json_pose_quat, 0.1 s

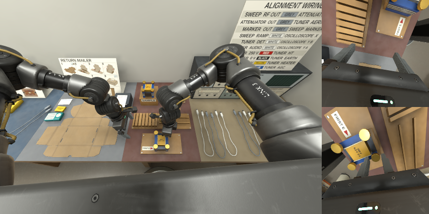R 367 -61 95, 0 0 -100, 97 -24 0, 34. L 404 151 123, -2 -21 -98, -100 8 0, 110. Base. Head -4 54. Camera 123 -6 687, 58 -4 -81, -8 -100 0
{"right": {"position": [0.367, -0.061, 0.095], "rotation": [0.001, -0.788, -0.615, -0.002], "gripper": 0.034}, "left": {"position": [0.404, 0.151, 0.123], "rotation": [0.077, 0.675, -0.730, 0.071], "gripper": 0.110}, "base": [0.000, 0.000, 0.000], "head": [-0.077, 0.944]}

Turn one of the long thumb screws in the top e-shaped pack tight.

{"right": {"position": [0.366, -0.058, 0.107], "rotation": [0.001, -0.613, -0.790, -0.001]}}
